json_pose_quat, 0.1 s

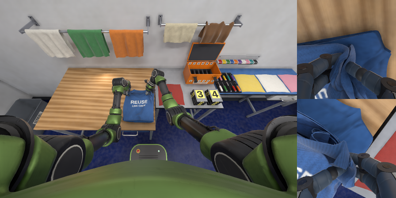R 615 -17 922, 10 0 -99, 62 -78 7, 0, tips 0 -6 140, 12 7 144, -12 7 144. L 615 189 922, -4 0 -100, 95 -32 -4, 1, tips 0 6 140, 12 -12 146, -12 -11 145. Base. Head 0 60. Camera 102 1 1711, 50 0 -87, 0 -100 0
{"right": {"position": [0.615, -0.017, 0.922], "rotation": [0.018, 0.943, 0.330, 0.047], "gripper": 0.000, "thumb": [0.000, -0.006, 0.140], "index": [0.012, 0.007, 0.144], "middle": [-0.012, 0.007, 0.144]}, "left": {"position": [0.615, 0.189, 0.922], "rotation": [0.012, -0.813, -0.581, 0.017], "gripper": 0.001, "thumb": [0.000, 0.006, 0.140], "index": [0.012, -0.012, 0.146], "middle": [-0.012, -0.011, 0.145]}, "base": [0.000, 0.000, 0.000], "head": [-0.002, 1.049]}

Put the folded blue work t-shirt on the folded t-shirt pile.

{"right": {"position": [0.635, -0.018, 0.900], "rotation": [0.012, 0.940, 0.339, 0.031], "thumb": [0.000, 0.015, 0.127], "index": [0.012, -0.013, 0.133], "middle": [-0.012, -0.014, 0.133]}, "left": {"position": [0.634, 0.188, 0.900], "rotation": [0.020, -0.811, -0.585, 0.028], "gripper": 0.000, "thumb": [0.000, -0.015, 0.127], "index": [0.012, 0.011, 0.133], "middle": [-0.012, 0.011, 0.134]}}
